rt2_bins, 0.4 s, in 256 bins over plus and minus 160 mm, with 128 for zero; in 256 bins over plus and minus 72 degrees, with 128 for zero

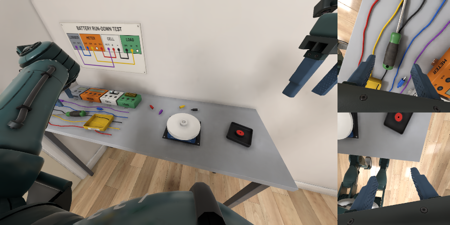R 388 -209 1126, -1 -1 -100, 34 -94 0, 61. L 440 640 924, -1 -1 -100, 97 26 -1, 66. Base. Camera 111 21 1243, 74 19 -65, 25 -97 0

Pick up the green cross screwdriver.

0 128 128 128 128 128 128 113 128 128 109 128 128 125 102 128 128 128
